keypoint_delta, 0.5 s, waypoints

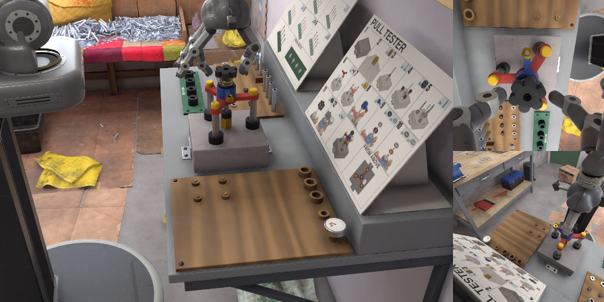R -5 484 1110, -1 100 -1, -99 -2 -10, 63, tips 0 -45 176, 30 109 169, 0 41 178, -30 111 168. Camera 716, 0 55 84, 100 0 0

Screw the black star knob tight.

R499500499462500567543499429t500501500i500515488m500501500r500512490
